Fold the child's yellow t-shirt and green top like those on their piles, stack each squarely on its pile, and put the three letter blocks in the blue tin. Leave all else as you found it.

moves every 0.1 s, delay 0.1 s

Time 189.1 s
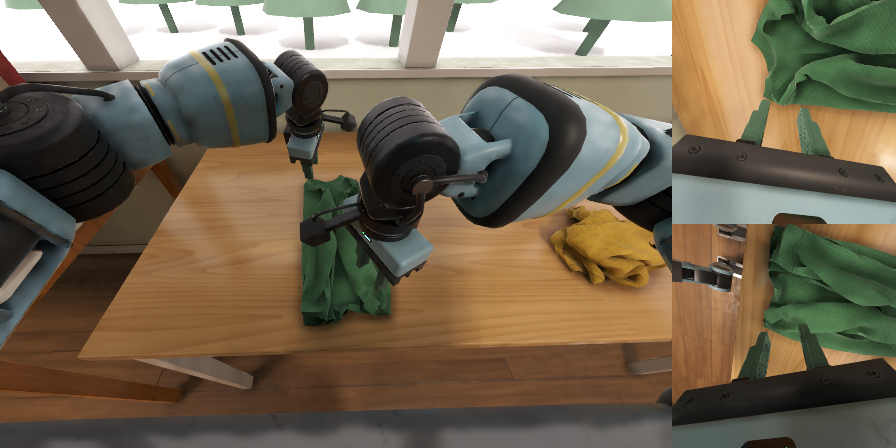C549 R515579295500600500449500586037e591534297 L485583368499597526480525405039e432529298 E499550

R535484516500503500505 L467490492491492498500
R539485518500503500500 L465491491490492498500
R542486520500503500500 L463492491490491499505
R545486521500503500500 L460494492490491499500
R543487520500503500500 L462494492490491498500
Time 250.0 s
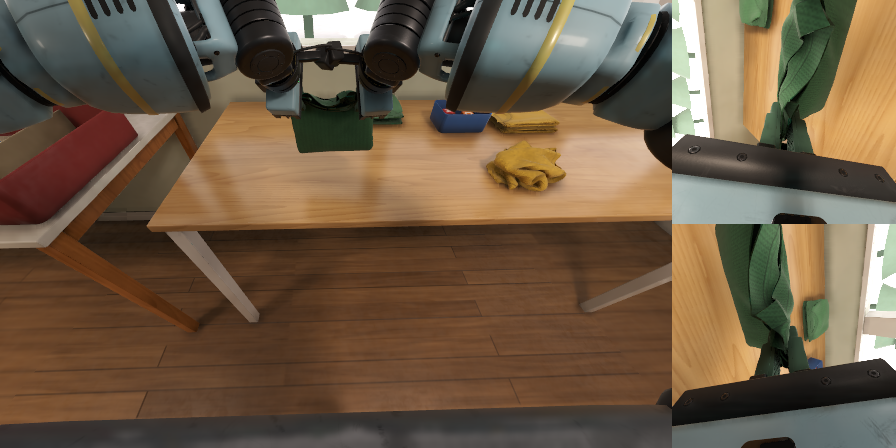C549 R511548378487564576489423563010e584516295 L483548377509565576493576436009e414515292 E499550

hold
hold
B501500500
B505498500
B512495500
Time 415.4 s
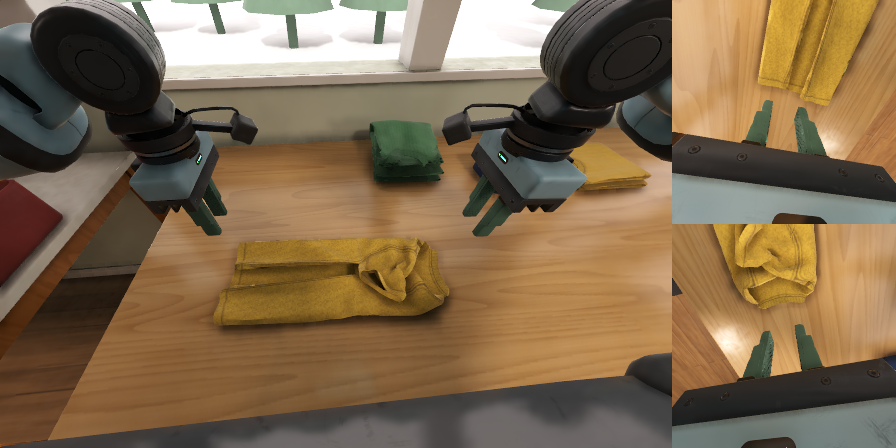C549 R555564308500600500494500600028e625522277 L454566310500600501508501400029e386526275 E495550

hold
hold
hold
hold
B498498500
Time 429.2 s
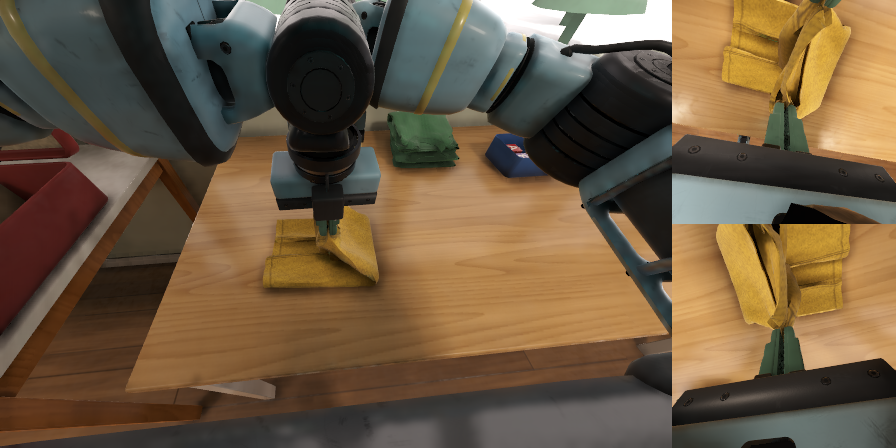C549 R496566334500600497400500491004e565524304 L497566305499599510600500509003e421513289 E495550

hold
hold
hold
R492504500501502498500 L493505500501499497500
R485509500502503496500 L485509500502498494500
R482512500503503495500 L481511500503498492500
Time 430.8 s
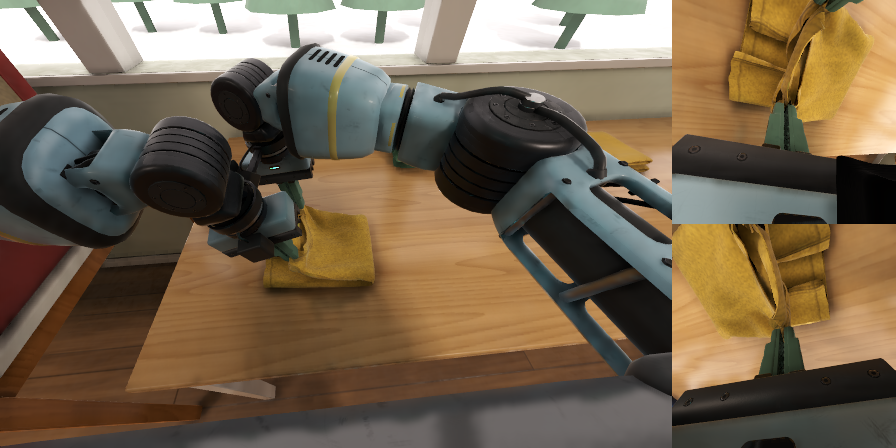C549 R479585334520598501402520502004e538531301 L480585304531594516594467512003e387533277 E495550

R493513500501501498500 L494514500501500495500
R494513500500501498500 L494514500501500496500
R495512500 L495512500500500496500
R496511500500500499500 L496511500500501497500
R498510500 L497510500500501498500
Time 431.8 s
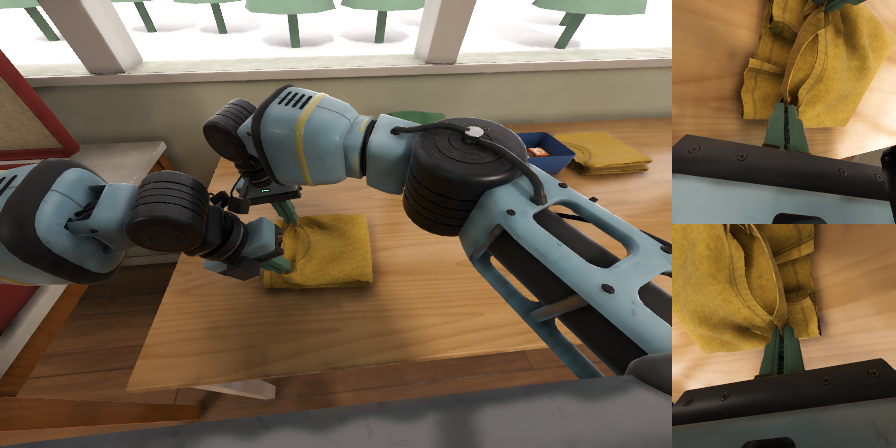C549 R475595334524597502403524503004e532536299 L477595304541590517590457510003e380541272 E495550

hold
R498501501500501500500 L497501500
R495503501500501501500 L495503499499500499500
R494504500500500502500 L494504499
R495503501500500502509 L495503500500500499500
R497502501 L497501500500500499500
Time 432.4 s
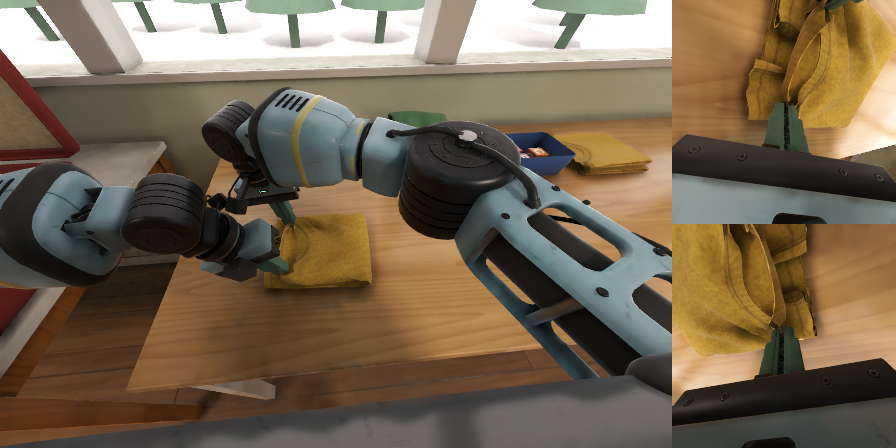C549 R473596334522598502403522504004e530537298 L475596304542589516589456511003e378542269 E495550

R498501500500500501510 L499500499500500499510
R499500499500500500505 L500500500500500500507
L500500500
L500500500500500500497
hold
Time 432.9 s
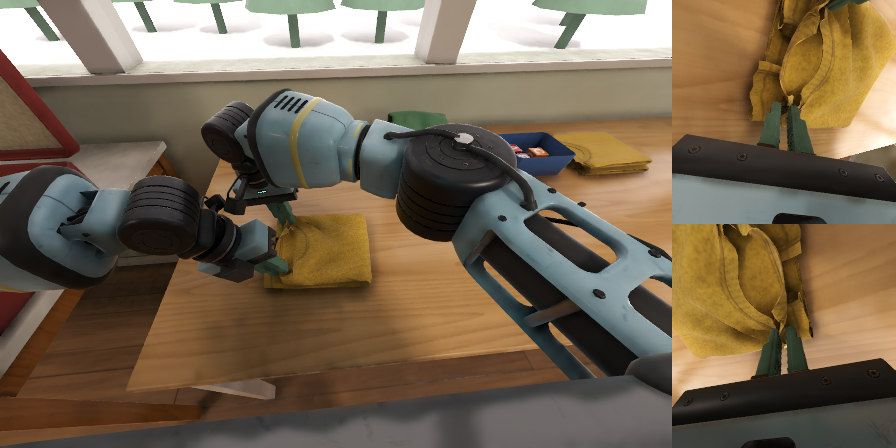C549 R472596334522598502402521504009e530538298 L474596304543589516589456511004e378542269 E495550

L500500500500500500505
hold
hold
R500500500500500500507 L500500500500500500506
hold
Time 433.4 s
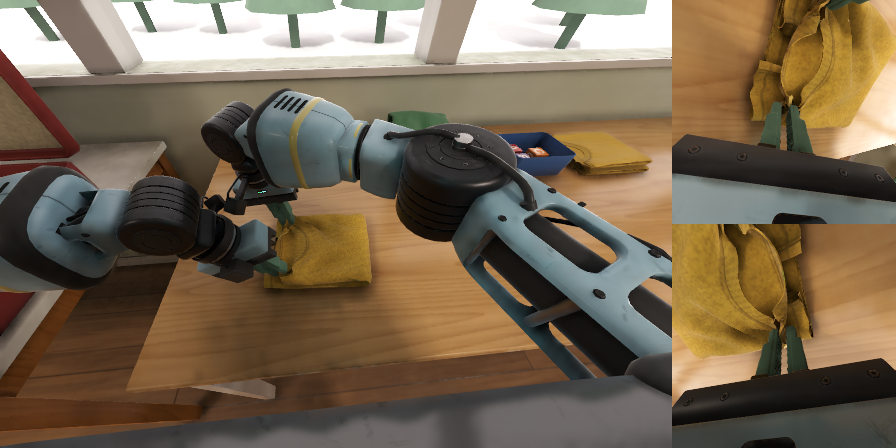C549 R472596334522598502402521504009e530538298 L474596304543589516589456511009e378543269 E495550

L500499500
hold
hold
R499501500500500501500 L499500500
R497501500500500502500 L497500500500500501500
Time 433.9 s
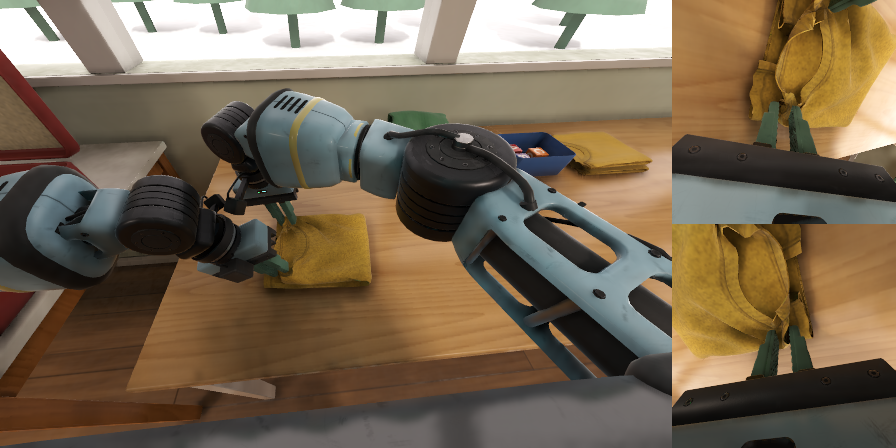C549 R472596334521598502402521504016e530538298 L474596304543589516589455511015e378542269 E495550

R495501500500500503500 L495501500
R493500500500500504500 L494501499500500501503
R491501501499500505500 L492501499499499502500
R490501501499500506500 L491501499499499503500
R490501500500500506500 L490501499500499503500
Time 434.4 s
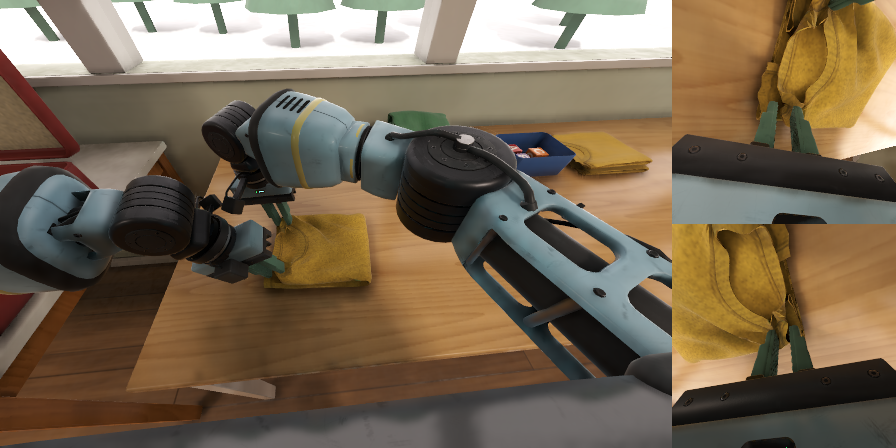C549 R469597334514599501401514504016e530539298 L471596304540590516590458512018e376542267 E495550

R491501500500500506503 L490501498500500503500
R493501500499500505500 L490500498500500504500
R494500500500500504500 L491500498500500505503
R496496501500501504500 L491498497500501506500
R499491501500502503505 L492494496500502507504
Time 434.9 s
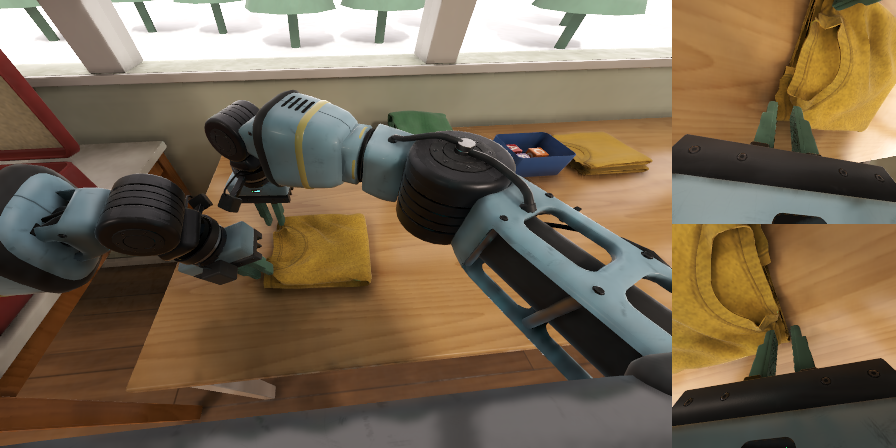C549 R464597334505600501400505504019e531539299 L465596303533593516593465512021e375540266 E495550

R500484502500503502500 L493486494501505510500e506483506
R500478502500504502500 L493481493501508512500e506479507
R500477503500505502500 L493480494501509510500e506481505
R501480503500506501500 L493482495501509508500
R502482503500507500500 L494484496501509507500
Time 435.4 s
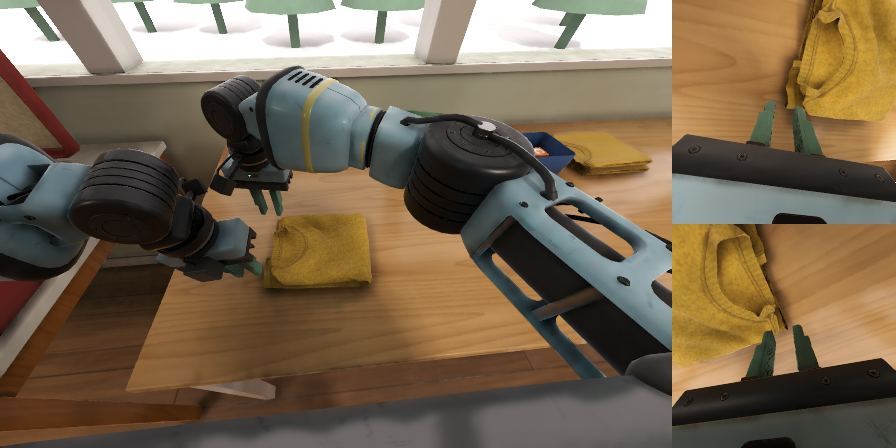C549 R464586336501600500401501511024e533534299 L461587300518597515598482499023e377531268 E495550

R504485503499507500503 L495486497500509506503
R507486503499508500500 L496486498499509504500
R511486503500508500500 L495486498499509504500
R514487502500508500500 L495487498500510504500
R516487502500510500500 L496488498500510504500
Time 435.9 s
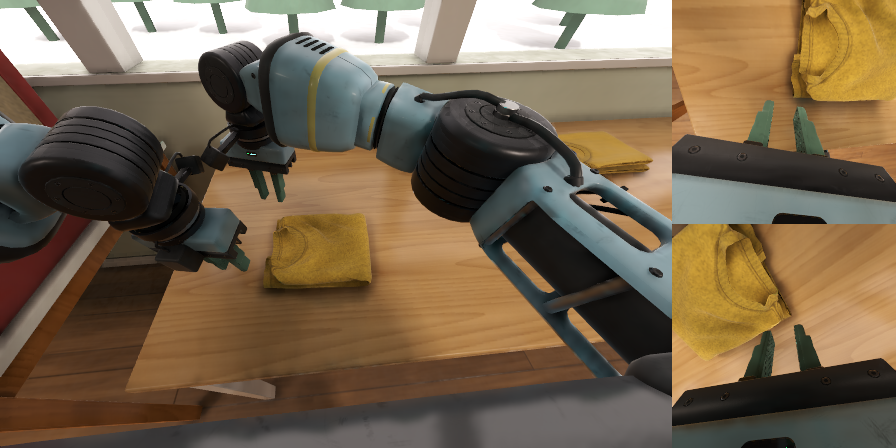C549 R468578337500600500403500526027e537530301 L458579298511599512598491482026e378526268 E495550

R519487502500511500500 L495487499500510504500
R522488502500511500500 L495487499499511504500
R525488502499511500500 L496489498499511503500
R527489502499512499500e526492504 L496489498499512503500
R530490502500513499500 L495489499499512503500
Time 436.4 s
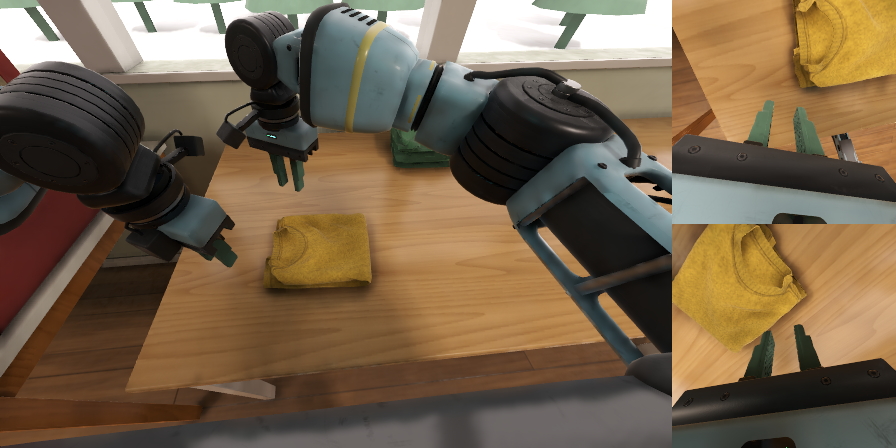C549 R480571338500600499411500545027e550527303 L456573297507599510592497462026e379523268 E495550

R532490501500513500500 L495489499499512503500
R534490501500514500500 L496491499498512503500
R536491502500515500503 L497491499498513503503e502493500
R539492502499516500500 L496491498498513503500
R541493501499516500500e537496497 L496491499498513502500
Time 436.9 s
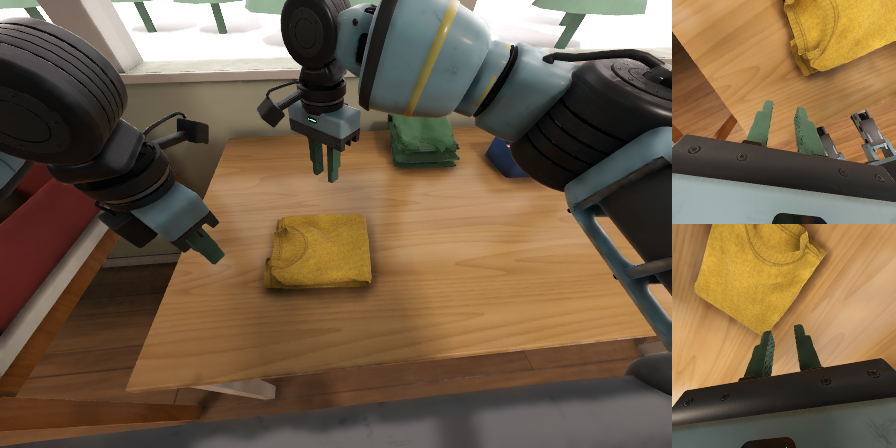C549 R499566339500600500426500568030e569525304 L454567296503600506581501441029e379520267 E495550

R543494501500516499500e538496495 L497492499498514502500
R544495501500517499500e538497493 L497493499498515502500
R547496501500518500500e540500491 L497494499497515502500
R545497501500518500500e537501490 L496495499497513502500
R528498501500511500500e522499493 L498497500498508502500
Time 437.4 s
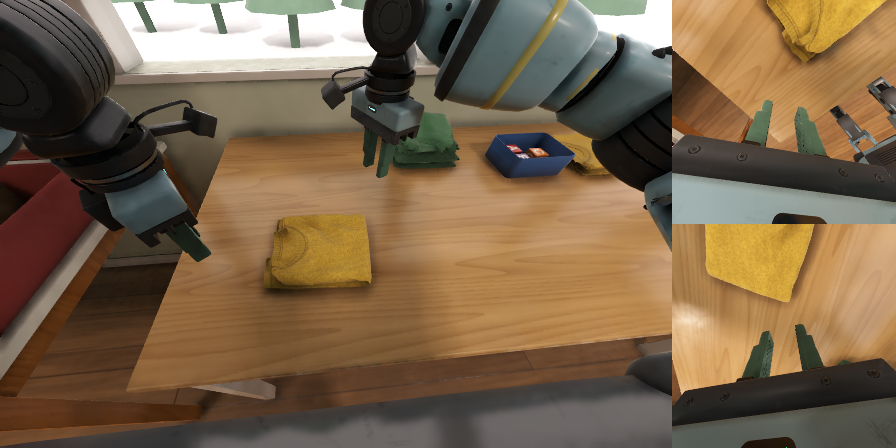C549 R523563340500600500452500588030e590524300 L452563296501600500562500421029e380520268 E495550

L499499500500503501500
hold
hold
B499500500
B491501497
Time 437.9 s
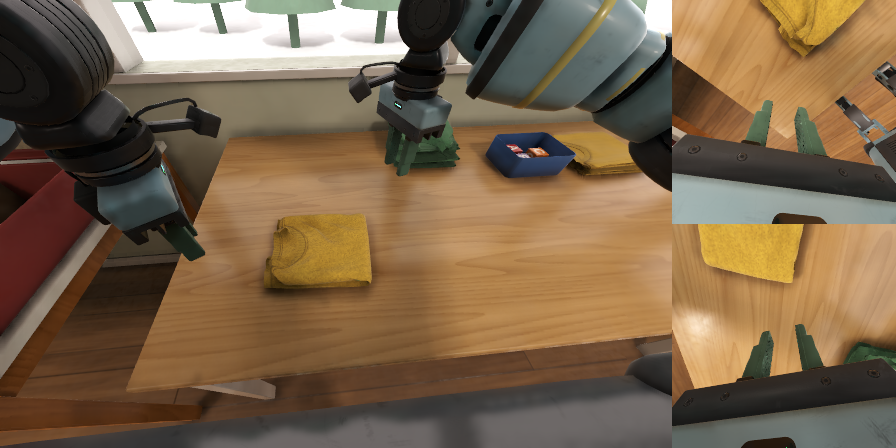C549 R528563340500600500458500591030e592524299 L451563296500600500558500418029e380520268 E495550

B476505492
R500498497500500500500 B461508488
B452510486
B451510486
L500500501 B458509487
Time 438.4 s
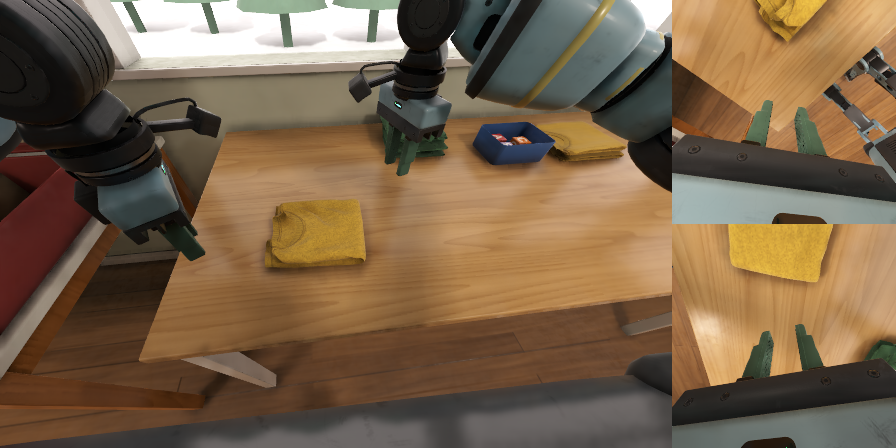C549 R528563340500600500458500591030e592524300 L451563296500600500558500418029e380520268 E495550

B471506491
B487502496
hold
hold
hold
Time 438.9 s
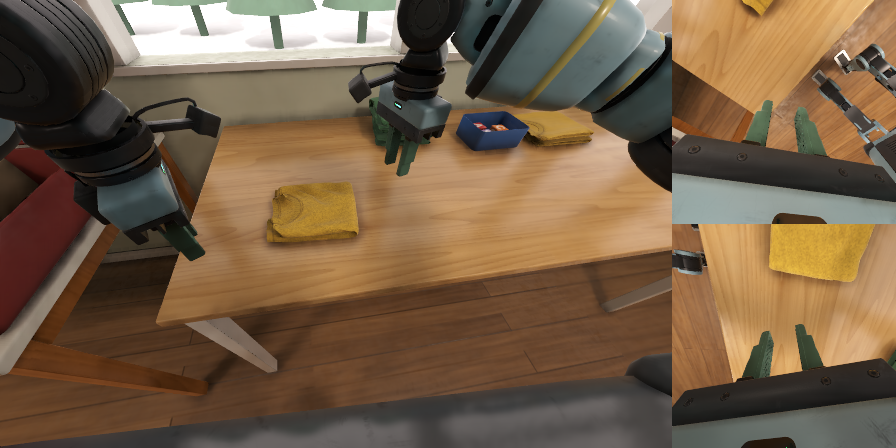C549 R528563340500600500458500591030e592524300 L451563296500600500558500418029e380520268 E495550

hold
hold
hold
hold
R491507503500504500496 L509507520500505500496
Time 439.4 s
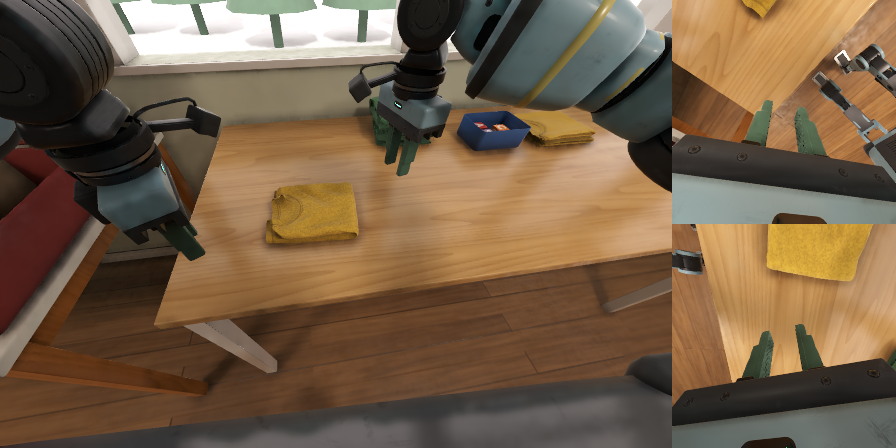C549 R528563340500600500458500591030e592524299 L451563296500600500558500418029e380520268 E495550

R483514507500508500492 L518513539500511500492
R481517509500509500500 L521517547500512500500
R482516509500508500495 L520517545500512500495e527507523
R482516507500508500500 L519516541500511500500
R483515506501507500496 L518516539501511500496
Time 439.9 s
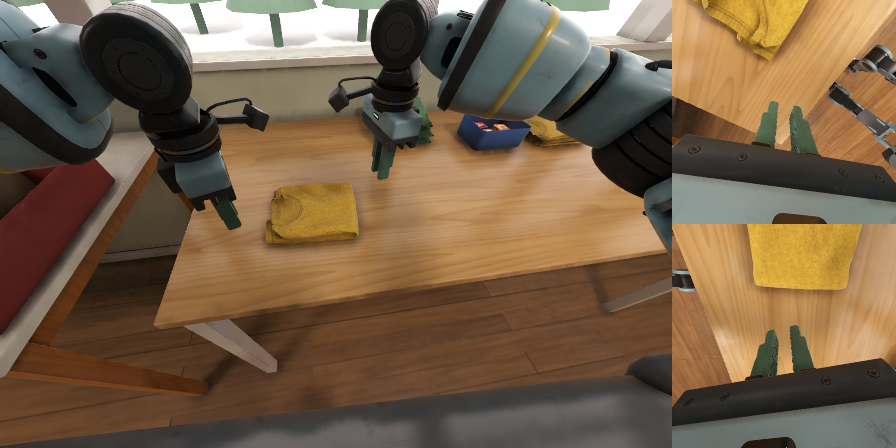C549 R519571344500600499471501596017e583528303 L461570316500600499541499409016e395524281 E495550

R485515506501507500500 L516516537501510500500
R486516506500507500497 L515516534501509500497
R486515505500506500500 L514516530501509500500
R488515504500505500500 L513516527500508500500
R490515504500504501500 L511515523500507500500
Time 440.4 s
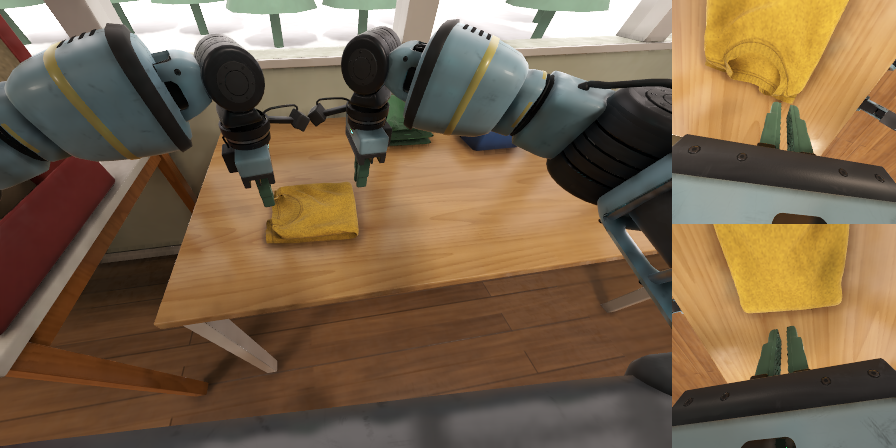C549 R512578347500600500482501598009e576531304 L468578333500600500526500403009e406528288 E495550

R491515503501504501491 L509516519501506500491e516505506
R492514502501503500500 L507515515501505499500
R493515501500502500500 L506514511501504499500
R495515501500502500500e495504501 L504515508500504500500
R497514501 L503515506500503501500
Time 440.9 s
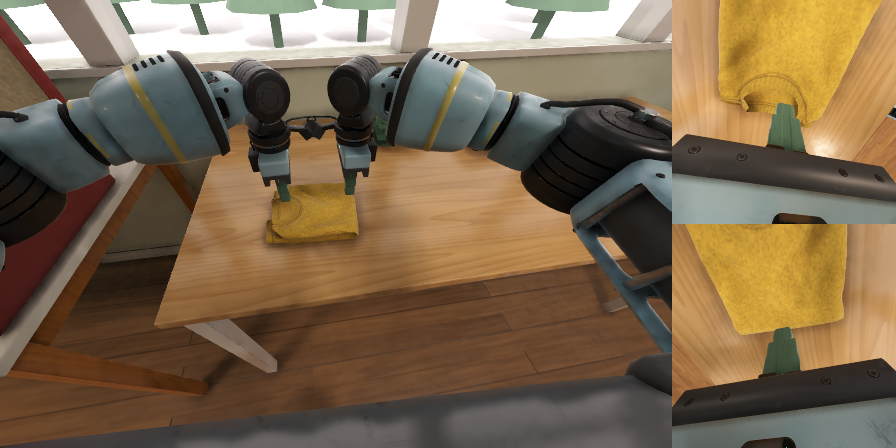C549 R507587348500600500489500599000e571536305 L473587343500600500515500401000e416534292 E495550

R497514500500501500500 L503514504501503500500
R497514500500501500500 L502514503
R496514500500501500500 L501514503500502500500
R497514500 L502514503500502500500
R499514500 L502514502
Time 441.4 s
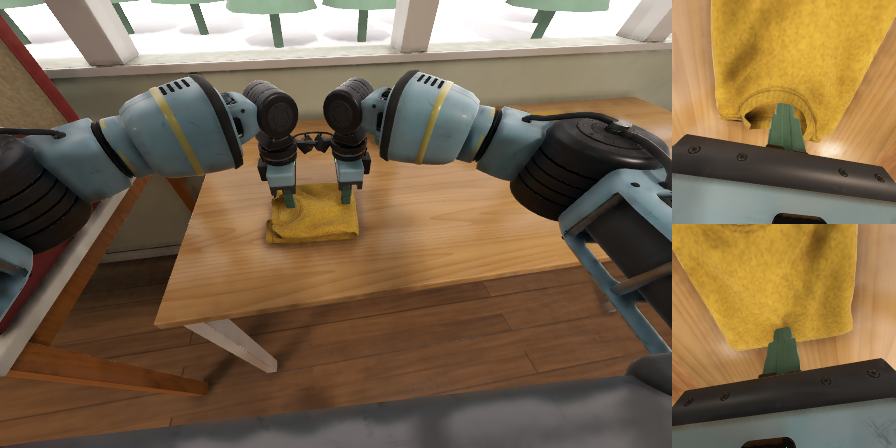C549 R505595348500600500491500600000e570540305 L475595345500600500510500400000e418538293 E495550

R500513500 L501513501500501500500
R499508500 L500508500
hold
hold
hold
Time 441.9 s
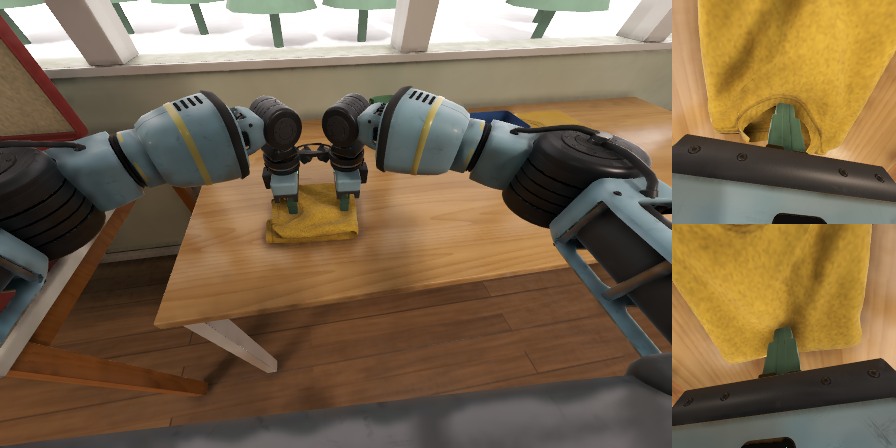C549 R504599348500600500491500600000e569542305 L475599346500600500509500400000e419540293 E495550

hold
hold
R501500501
R501500501500501500500
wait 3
R500501500
L500501500
R500501500
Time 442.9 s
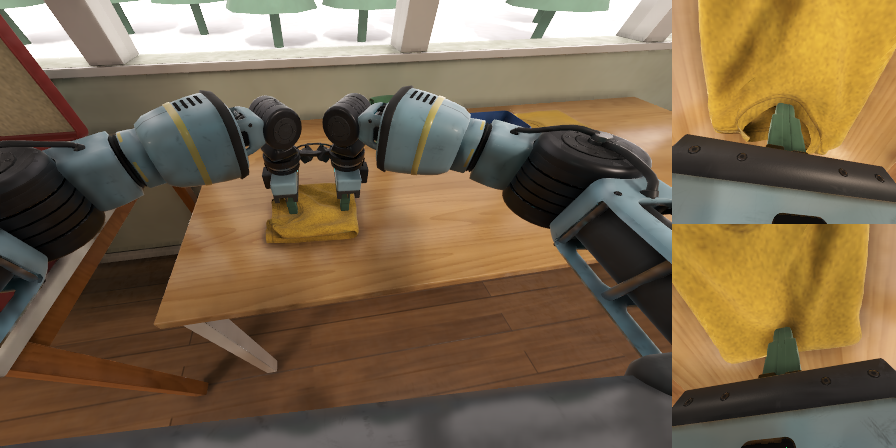C549 R505599348500600500492500600000e569542305 L475599346500600500509500400000e419540293 E495550

R500501500 L500502500
R500502500
L500502500
hold
R500501500 L500501500
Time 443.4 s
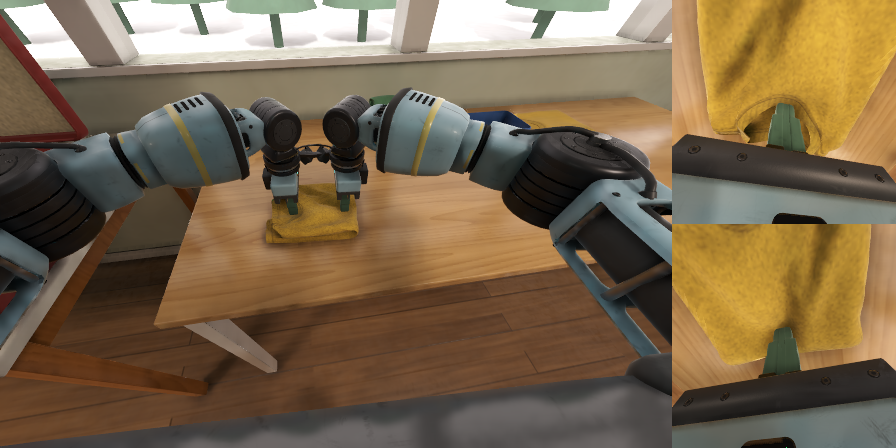C549 R505600348500600500492500600000e569542305 L475600346500600500509500400000e419540293 E495550

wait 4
R500501500500499500500 L500501500
L500502500
L500502500
hold
hold
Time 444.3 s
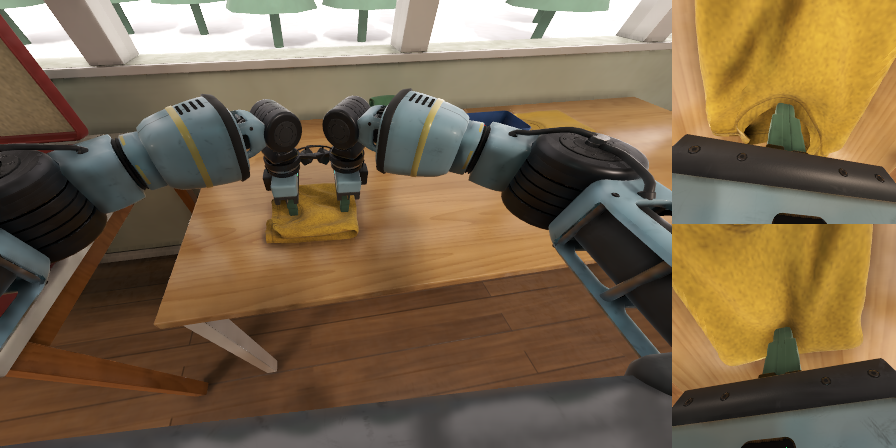C549 R504600348500600500491500600000e569542305 L475601346500600500509500400000e419541293 E495550

hold
B493498502
B480495504
R501499498 B465492507
B454489509
B446487511
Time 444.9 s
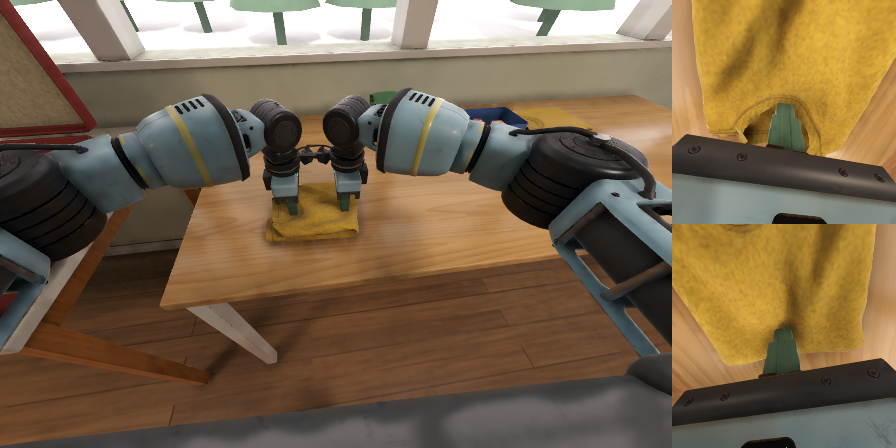C549 R505600348500600500491500600000e569542305 L475601346500600500509500400000e419541292 E495550

B443486512
B444486512
B449487511
B458489509
B469492507
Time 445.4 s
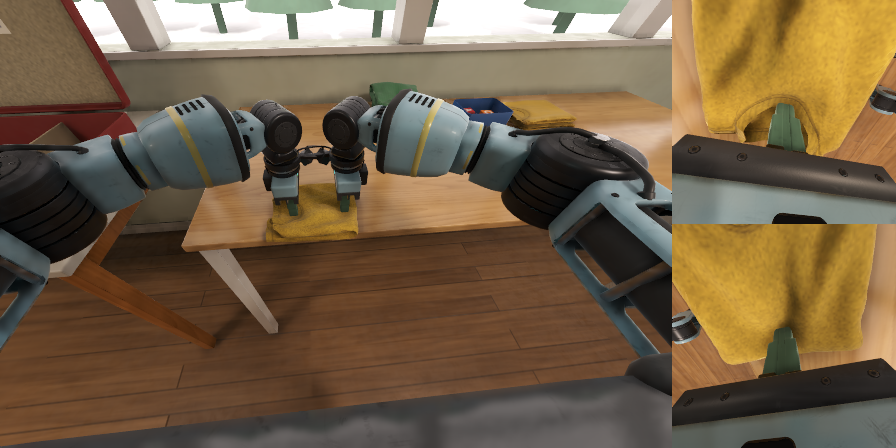C549 R504600349500600500491500600000e569542308 L475601346500600500509500400000e418541296 E495550

B483496504
hold
hold
hold
hold
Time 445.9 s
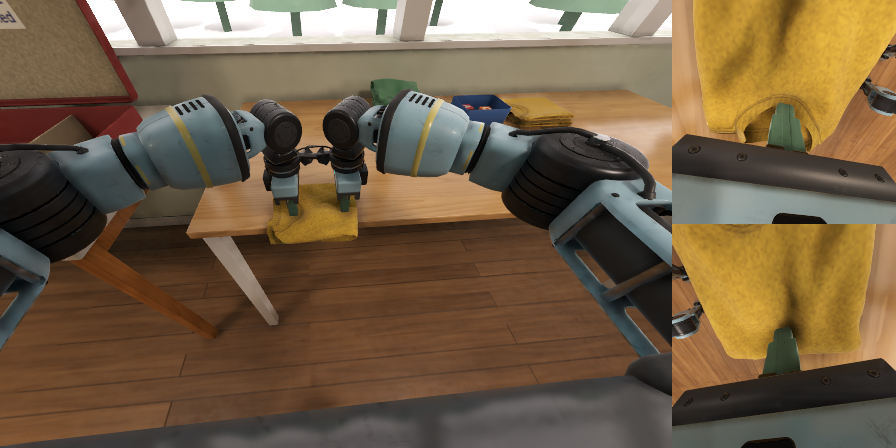C550 R505600348500600500491500600000e569542305 L475601345500600500509500400000e419541292 E495550

hold
hold
hold
R500500500
hold
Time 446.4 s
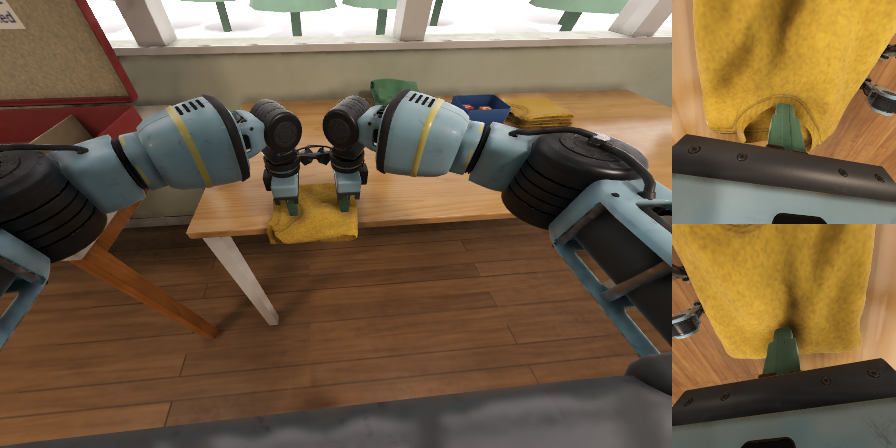C549 R505600348500600500491500600000e569542305 L475601346500600500509500400000e419541293 E495550

R500495500 L500495500
R500485500501501500500 L500484500501500500500
R500478499502501500500 L500476499502500500500
R500478498503501500500 L500477498502501500500
R500482497504500500511 L500482497504501500511
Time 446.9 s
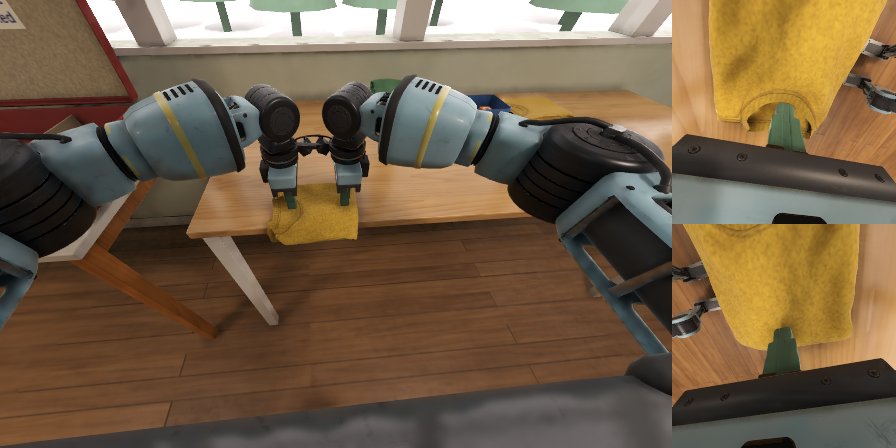C549 R505593348500600502492498600000e570540305 L475593345500600502508502400000e418538292 E495550

R500486494505500501500 L499486495506501501500
R500489491508499501519 L499489491508501501515
R500490487512499501500 L500490487511502501500
R501491483514498501511e520489496 L499491483514502501511e477488491
R501491480516498501500 L498491481516502501500
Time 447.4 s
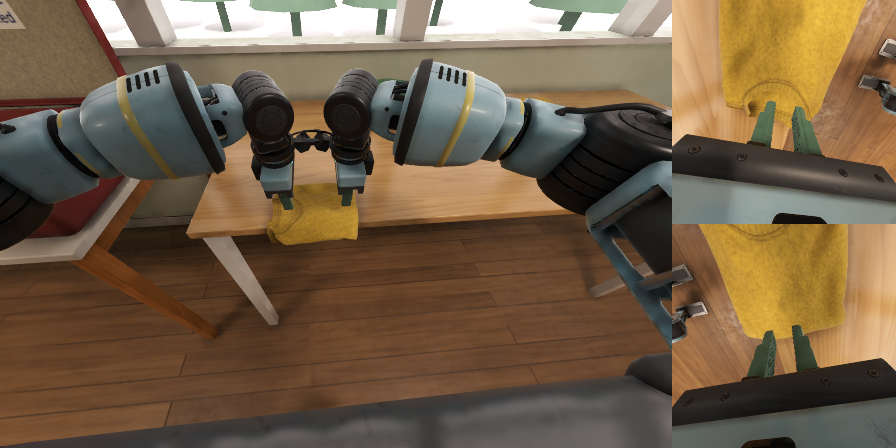C549 R505586342498598521490479597033e579534304 L475586339499598521505521402033e408532289 E495550

R500492479517498502511 L499491479517502501510
R500493479517497502500 L499493479518502501500
R501494480517497502511 L499494480518502501511
R501496481517498502500 L499496482517502500500
R500497483516499502509 L499497483516502500509
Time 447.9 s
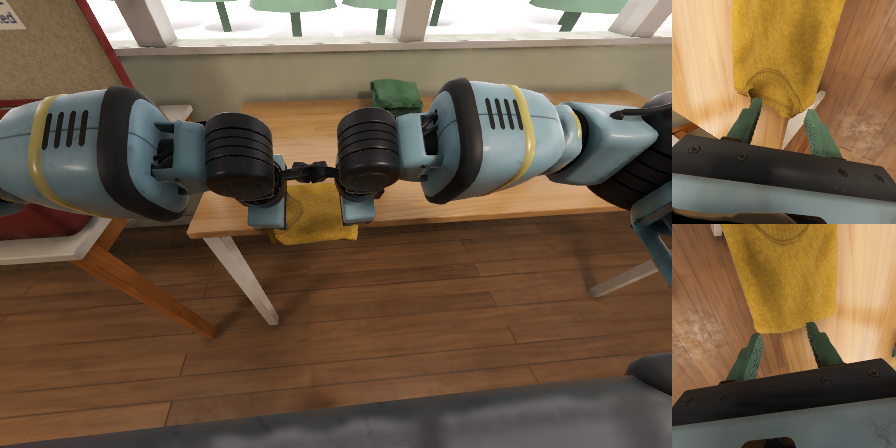C549 R505583332493587549488450586055e586531302 L474582329499587550501550413054e400529285 E495550

R500499484516499502500 L499500484516501500500
R500502485516498502508 L499502485515501500509
R500505485515498502500e496504502 L500505485515502501500e500504500
R500507484515499502509e492505503 L500507485516502501509
R500508485516499502500 L499508485516501500500
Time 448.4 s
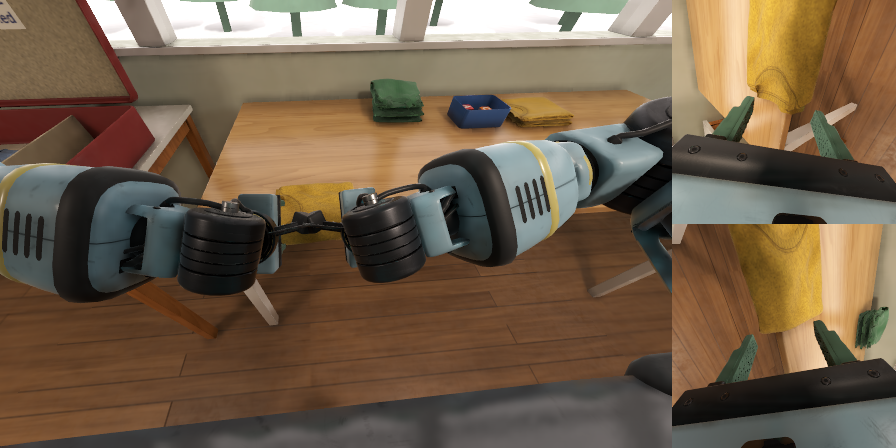C549 R505584322487565575489424564082e586533303 L473584320501565576498576435082e397532284 E495550

R500510486515498503509 L499510486515501500509
R500511488515498503500 L500511488515501500500
R500512491514499502509 L500511490515501500509
R500512494513499502500 L499511494514501500500
R499512497513499502500 L500512497513501499500
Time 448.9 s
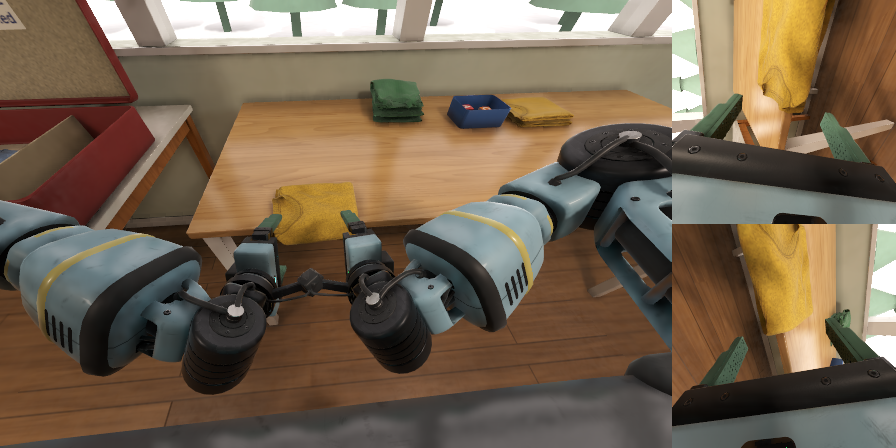C549 R505589317482544588491410543100e580540304 L473589314503544590498590456100e400540286 E495550

R499512499512499502500e487512502 L500513499512501499500
R500513500511500502504e487511502 L500514501511501500504
R500515501510500502500e490518500 L500515501510501500500e505523499
R500517501510499502500e496526497 L500516501510500500500e500530495
R500518501509499502500e501530495 L499517501510500500500e498532492
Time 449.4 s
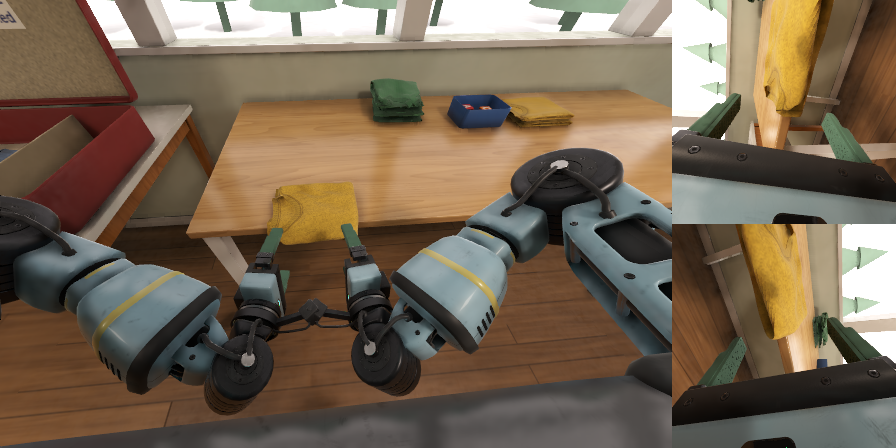C549 R505596316480523595495403523104e574549305 L473596314505524597499597476104e404551287 E495550

R500519500509499502504e502531493 L499519500509501500504e498531491
R500520501508500501500e503531492 L499520500508501499500e497530489
R500516501506500501500e503524493 L499516501506500499500e498524490
R500508500e502512496 L500508500503500500500e499512495
hold
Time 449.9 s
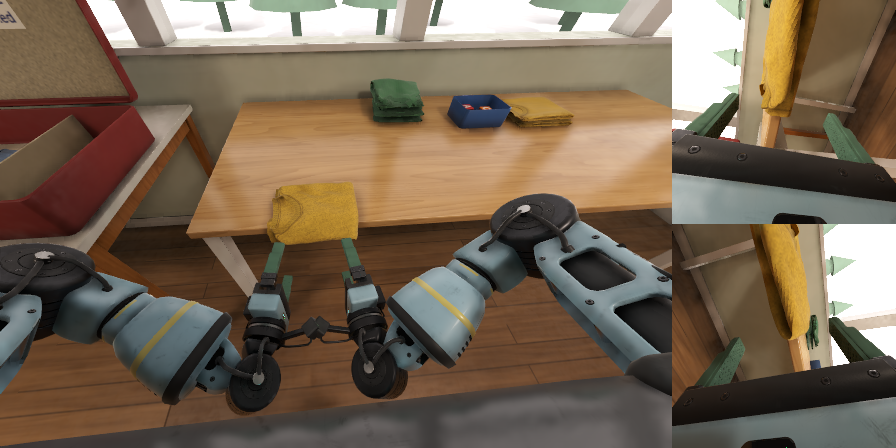C549 R505605316479509597498400509108e575565301 L473605314506509599500600491108e403568281 E495550

L500500500
hold
hold
hold
L500500501
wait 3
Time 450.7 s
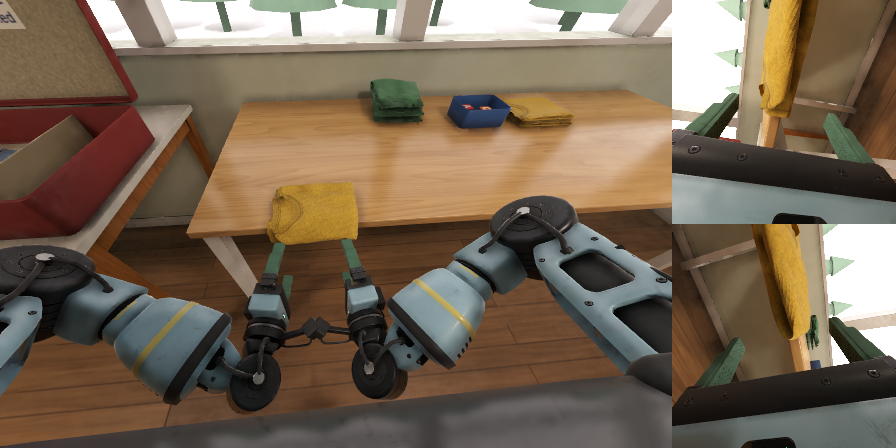C549 R505605316478509597498400509108e575565301 L473605314506509599500600491108e403568281 E495550

R498500521e514503497 L499500521e491503494
R497500542501500500500e525506493 L499500542e485506489
R498501547e519501496 L498500546e490501494
R498501542e509494500 L498500541e498495501
R497499536e503491502 L499499535e501493504
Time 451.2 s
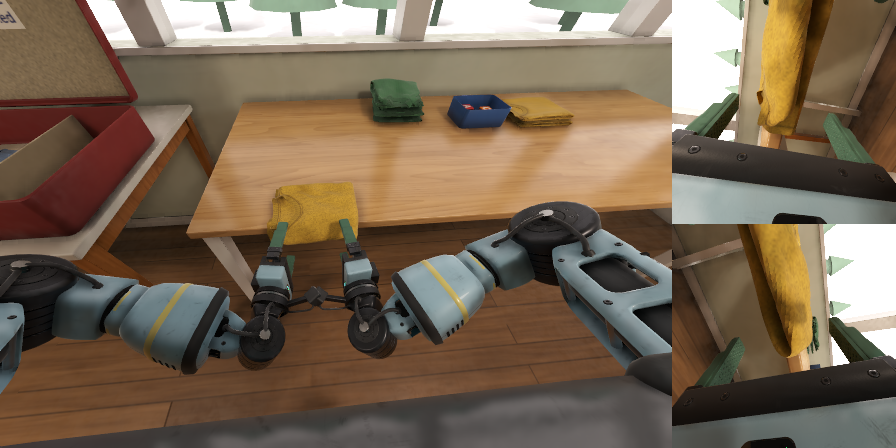C549 R503606334479508597498400508108e582565299 L472606332506509599499600491108e399568279 E495550

R497499529e501492502 L499499529e503493504
R498500520e500494502 L499500520500500500500
R499499512500500500495 L500499512501500500495
R500497505 L500497505
R500493502500500500494 L500493502500500500495
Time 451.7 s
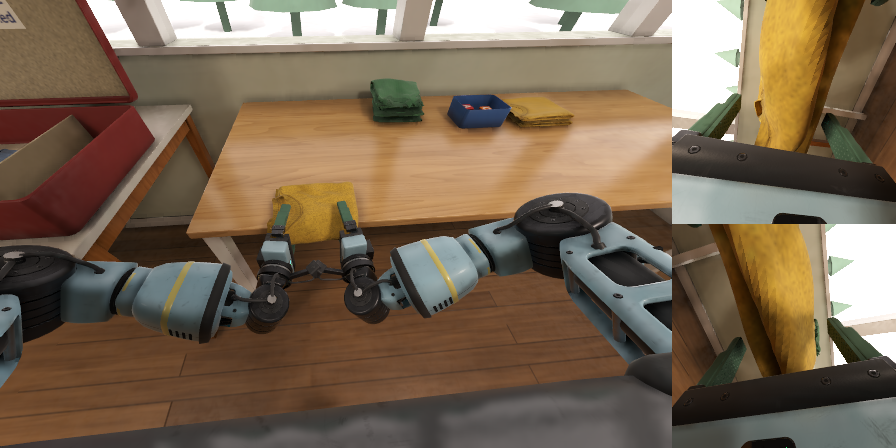C549 R502605344479508597498400508103e582563300 L472605342506508599499600492103e400566281 E495550

R500491500 L500491500
R500491499500500500495 L500491499500500500495
R500493498 L500493498
R500496496500500500495 L500495496500500500495
R501498494 L500497494
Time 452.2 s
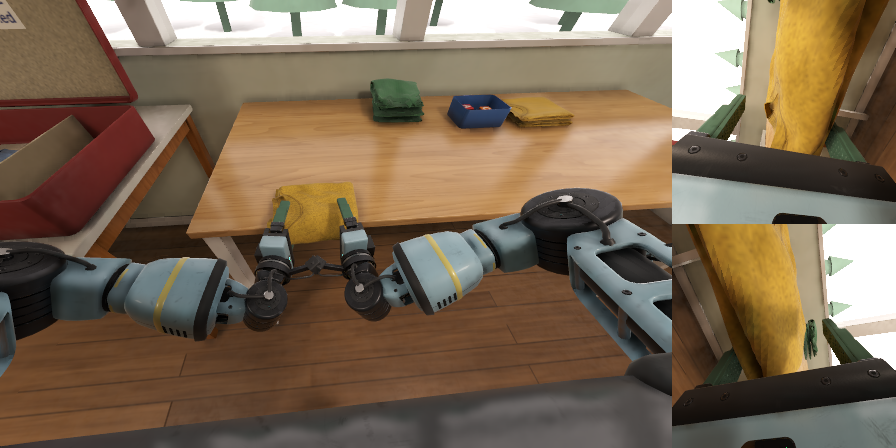C549 R502601344479508597498400508088e583561300 L472601341506508599499600492088e399564281 E495550

R501498493500500500493 L501498493500500500493
R500499493 L501500493
R500500493500500500493 L501500493500500500493
R500500494 L500500494e501498501
R501500496 L501500495
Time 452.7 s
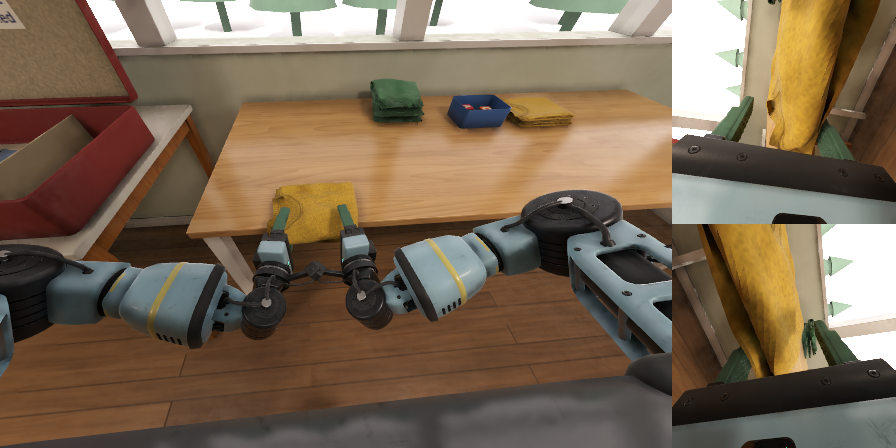C549 R503600340478508597498400508074e583562300 L473601338506509599499600492074e399564280 E495550

R501500497
hold
hold
R500500501500500500487 L500500500500500500487
R500500500
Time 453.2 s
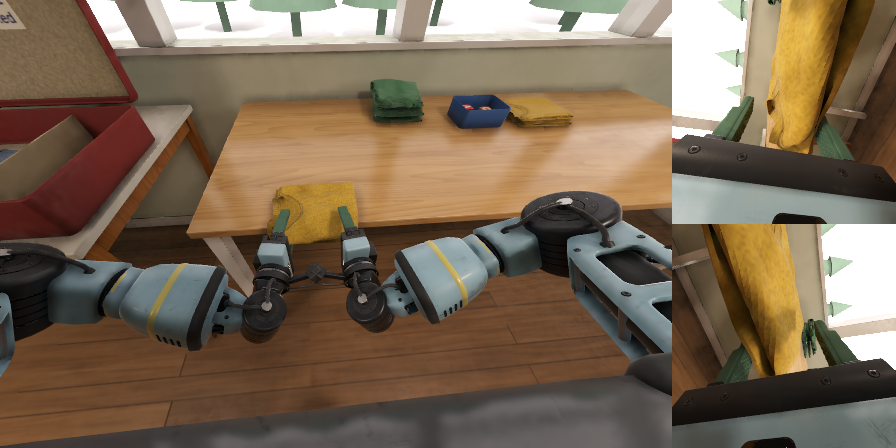C549 R503601339478508597498400508066e583562300 L473601337506508599499600492066e399564280 E495550

hold
hold
R500501500500500500488 L500500500500500500488
hold
L500500499
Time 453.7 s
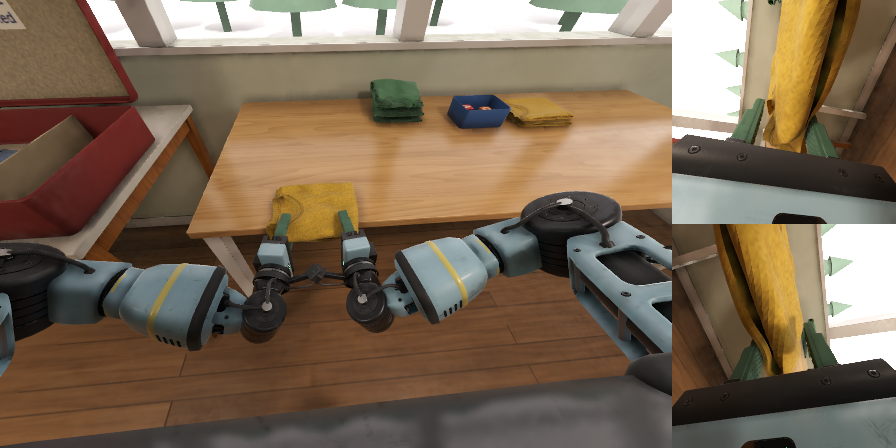C549 R503601339478508597498400508049e583562300 L473601337506508599499600492049e399564281 E495550

hold
hold
R500500500500500500487 L500500500500500500487
hold
hold
